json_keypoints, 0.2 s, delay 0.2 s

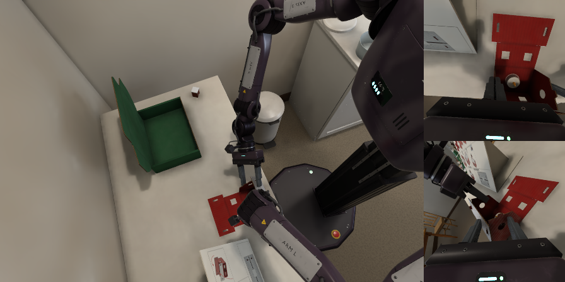R 380 -33 88, 7 85 -52, 71 -41 -57, 58. L 393 88 73, 0 1 -100, 11 -99 -1, 2. Base. Camera 494 212 994, -1 -44 -90, -98 19 -9
{"right": {"points": [372.0, -134.8, 150.3, 352.0, -16.9, 109.9, 407.8, -48.6, 65.2]}, "left": {"points": [392.6, 86.6, 192.8, 394.2, 76.8, 72.7, 391.7, 98.2, 72.9]}, "base": [0.0, 0.0, 0.000]}

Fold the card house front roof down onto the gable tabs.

{"right": {"points": [374.1, -132.9, 145.4, 356.1, -15.8, 103.2, 409.6, -47.3, 60.4]}, "left": {"points": [392.2, 86.7, 192.3, 393.6, 77.0, 72.3, 391.4, 96.9, 72.3]}}
